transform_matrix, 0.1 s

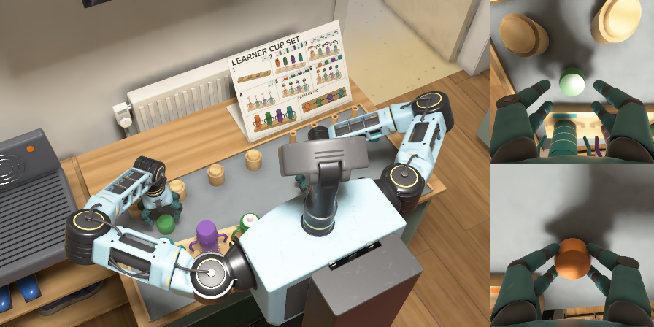R 368 -223 43, 0 0 -100, -14 -99 0, 35, tips 19 -24 130, 19 27 131, -19 26 131, -19 -26 131. L 466 244 88, 0 0 -100, -17 -99 0, 60, tips 19 38 131, 19 -39 131, -19 -38 131, -19 38 131. Base. Camera -359 343 1403, 54 -25 -81, -45 -89 -3
right matrix: 0.990 -0.144 -0.001 0.368 -0.144 -0.990 0.001 -0.223 -0.001 -0.001 -1.000 0.043; gripper: 0.035; thumb: 0.019 -0.024 0.130; index: 0.019 0.027 0.131; middle: -0.019 0.026 0.131; ring: -0.019 -0.026 0.131
left matrix: 0.985 -0.170 -0.001 0.466 -0.170 -0.985 -0.004 0.244 0.000 0.004 -1.000 0.088; gripper: 0.060; thumb: 0.019 0.038 0.131; index: 0.019 -0.039 0.131; middle: -0.019 -0.038 0.131; ring: -0.019 0.038 0.131
base: 0.000 0.000 0.000

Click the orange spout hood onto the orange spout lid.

right matrix: 0.990 -0.144 -0.002 0.367 -0.144 -0.990 -0.001 -0.221 -0.002 0.001 -1.000 0.082; gripper: 0.020; thumb: 0.019 0.002 0.119; index: 0.019 -0.015 0.108; middle: -0.019 -0.015 0.108; ring: -0.019 0.014 0.110
left matrix: 0.985 -0.170 -0.001 0.466 -0.170 -0.985 -0.005 0.244 0.000 0.005 -1.000 0.089; thumb: 0.019 0.039 0.131
